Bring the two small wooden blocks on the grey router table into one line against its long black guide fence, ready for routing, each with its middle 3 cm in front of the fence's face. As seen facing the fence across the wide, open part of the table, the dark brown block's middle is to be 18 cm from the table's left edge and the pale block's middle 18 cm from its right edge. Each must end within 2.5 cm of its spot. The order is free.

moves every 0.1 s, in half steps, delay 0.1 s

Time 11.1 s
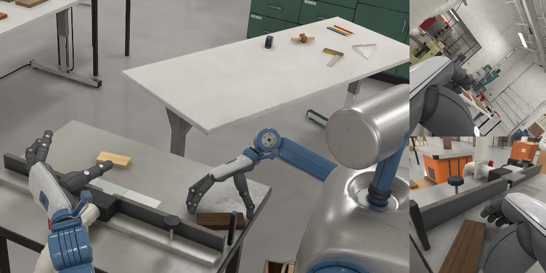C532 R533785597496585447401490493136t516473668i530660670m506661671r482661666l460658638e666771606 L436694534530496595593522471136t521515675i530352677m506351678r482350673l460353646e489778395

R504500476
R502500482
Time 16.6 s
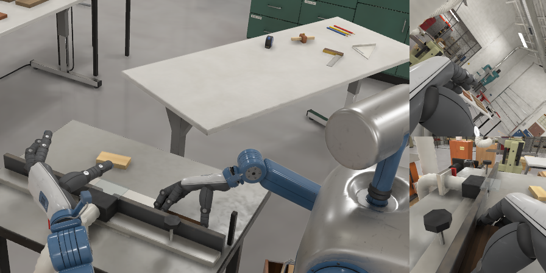C532 R502785583468584456411489544136t519485675i529638680m505655677r481655670l460643648e651784600 L436694533530496595593522472136t521515675i530352677m506351678r482350673l460353646e489778395

R502500496t501493497i501513496m500505496r501506496l500505497
Rt501489494i501520491m501505495r501507495l500505497
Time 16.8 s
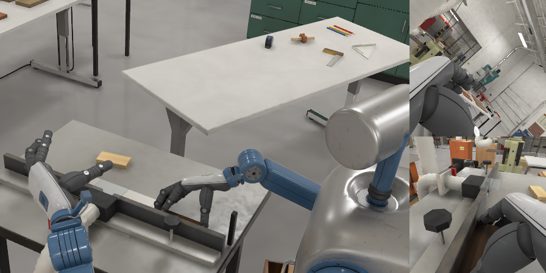C532 R502785583468584456411489544136t519485675i529639680m505657676r481656669l460645647e651784600 L436694533530496595593522471136t521515675i530352677m506351678r482350673l460353646e489778395

Rt501493497i501518491m501502498r501504497l500505497
Ri500507495m500499500r501501500l500505497
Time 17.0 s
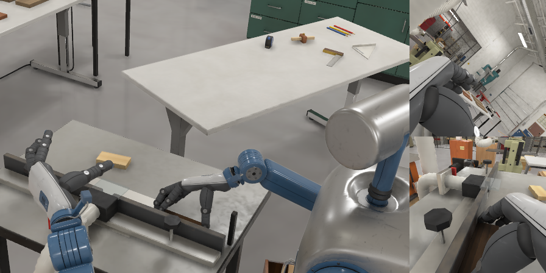C532 R503785583468584456411489544136t520477672i530650676m505660672r481661666l461647646e651784600 L436694533530496595593522471136t521515675i530352677m506351678r482350673l460353646e489778395

Ri500499501m500497502r501498501l500504497
Rm500497501r500497502 L502498496
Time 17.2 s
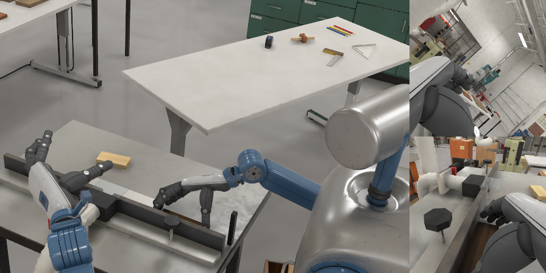C532 R502785583468584456411489544136t520475671i530658671m506661672r482662665l460650644e651784600 L436694533530496595593522471136t521515675i530352677m506351678r482350673l460353646e489778395

Rt501502500m500497502r500497502
R502496500t501501499i500500499m500499500r500499501l499505497
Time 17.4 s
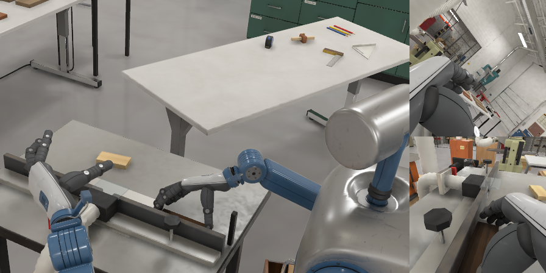C532 R502785583468584456411489544136t521476672i530657672m506659673r482661666l461651644e651784600 L436694534530496595593522471136t521515675i530352677m506351678r482350673l460353646e489778395

R502488502t500497497i500504497m500503498r500504497l499508494
R503476506t500494496i500506496m500505496r500505496l499508494
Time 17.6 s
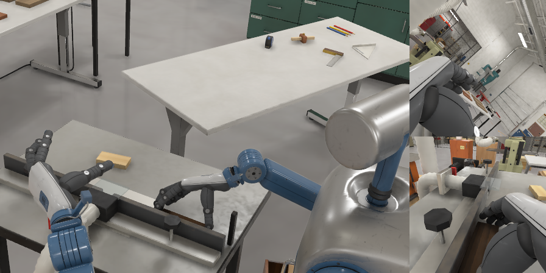C532 R502785583468584456411489544136t521478672i530655673m506657674r482659667l461651644e651784600 L436694533530496595593522471136t521515675i530352677m506351678r482350673l460353646e489778395

R500458518r500503498l500505496 L502498498
R493444533
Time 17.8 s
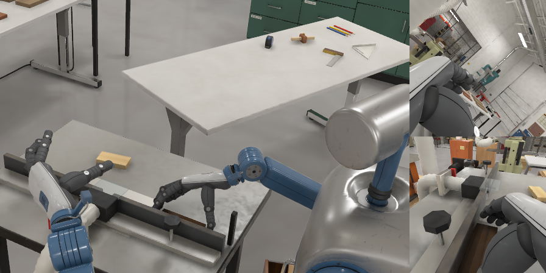C532 R503784583468584456411489544136t521475670i530658671m506659672r482662665l461654641e650783602 L436694533530496595593522471136t521515675i530352677m506351678r482350673l460353646e489778395

R476446558500498498500l499505497
R463456577500496498500r500499500
